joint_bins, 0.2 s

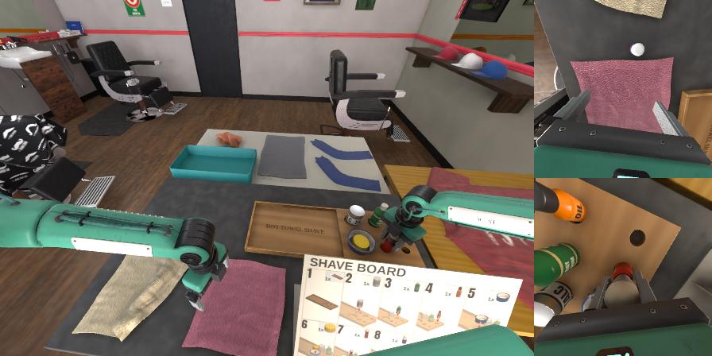R joints 95 81 -124 108 -99 62 -76, 447 -500 67, 0 0 -100, -96 -27 0, 41. L joints 86 32 -109 128 74 -75 156, 387 90 118, -1 0 -100, 85 -53 -1, 110. Torso joints 699. Base. Head -9 41. Camera 138 -16 698, 74 -12 -66, -16 -99 0

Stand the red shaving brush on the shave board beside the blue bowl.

126 127 127 127 127 125 128 72 128 128 128 128 128 128 128 255 128 128 128 128 128 128
